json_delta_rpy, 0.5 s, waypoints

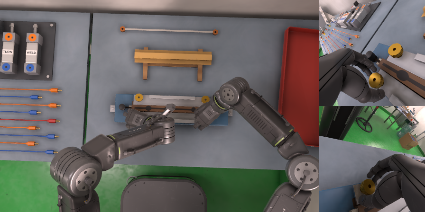R 487 -125 68, 0 0 -100, -69 72 0, 36, tips 13 15 105, 20 63 106, 5 63 106, -8 34 55, -18 33 50. L 488 104 69, 0 0 -100, -37 -93 0, 35, tips 13 -15 105, 20 -63 106, 5 -63 105, -8 -34 55, -18 -33 49. Base. Camera 403 25 1240, 11 1 -99, 3 -100 0

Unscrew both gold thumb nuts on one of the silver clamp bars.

{"right": {"position": {"x": 0.3, "y": -1.8, "z": 2.0}, "rotation": {"roll": -0.1, "pitch": -0.2, "yaw": -62.2}, "grip": 0.43, "thumb": {"thumb_x": -1.0, "thumb_y": 1.0, "thumb_z": 0.0}, "index": {"index_x": 0.0, "index_y": 0.3, "index_z": 0.0}, "middle": {"middle_x": 0.0, "middle_y": 0.5, "middle_z": 0.0}, "ring": {"ring_x": 0.0, "ring_y": 0.1, "ring_z": 0.4}, "little": {"little_x": 0.1, "little_y": -0.1, "little_z": 0.2}}, "left": {"position": {"x": -0.4, "y": -0.5, "z": 1.8}, "rotation": {"roll": -0.3, "pitch": 0.1, "yaw": -62.0}, "thumb": {"thumb_x": -0.2, "thumb_y": 0.1, "thumb_z": 0.0}, "index": {"index_x": -0.1, "index_y": 0.1, "index_z": 0.0}, "middle": {"middle_x": 0.0, "middle_y": -0.8, "middle_z": 0.0}, "ring": {"ring_x": 0.0, "ring_y": 0.0, "ring_z": 0.1}, "little": {"little_x": 0.8, "little_y": 0.8, "little_z": 0.6}}, "base": {"forward": 0.1, "left": 0.0, "turn_left": 0.0}}
